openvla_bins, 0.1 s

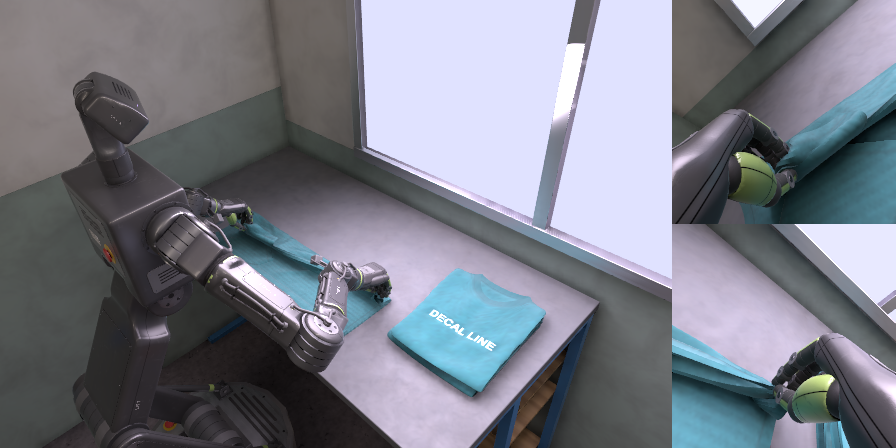R 107 187 1418, 24 67 71, 69 -63 35, 0, tips 17 50 121, 22 60 127, 3 54 126, -13 48 122, -28 51 109. L -296 10 1653, 23 66 71, -70 62 -35, 2, tips 15 -42 123, 21 -58 125, 4 -58 124, -12 -55 122, -27 -56 109. Base. Camera 1061, -7 -80 -60

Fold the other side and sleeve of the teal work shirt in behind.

127 130 129 130 129 126 0 128 128 128 128 128 128 128 128 128 128 128 128 128 128 128 126 134 130 129 129 126 0 128 128 128 128 128 128 128 128 128 128 128 128 128 129 128 128 128 128
